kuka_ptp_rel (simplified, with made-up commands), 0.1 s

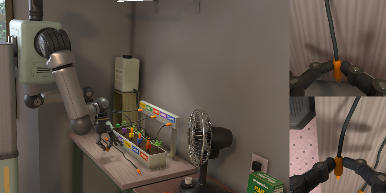R joints 14 15 -64 99 57 -103 -1, 390 -66 76, 8 -13 -99, 99 13 6, 7, tips 0 -11 143, 23 78 145, 0 13 144, -23 87 141. L joints -2 3 17 98 -28 -88 4, 469 349 63, 13 9 -99, -98 15 -12, 7, tips 0 12 144, 23 -79 145, 0 -12 144, -23 -79 145. Torso joints 918. Base. Camera -318 -1597 751, 51 83 -22, 86 -51 5

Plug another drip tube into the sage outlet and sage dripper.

R: PTP_REL {A1 2.03, A2 2.10, A3 -4.27, A4 2.92, A5 -1.33, A6 -0.22, A7 2.16}
R: GRIP(0.0)
L: PTP_REL {A1 -2.92, A2 -0.13, A3 -0.97, A4 3.23, A5 1.68, A6 2.42, A7 2.44}
L: GRIP(0.0)
L: SET_ring({ring_x 0.0, ring_y 1.9, ring_z 1.2})
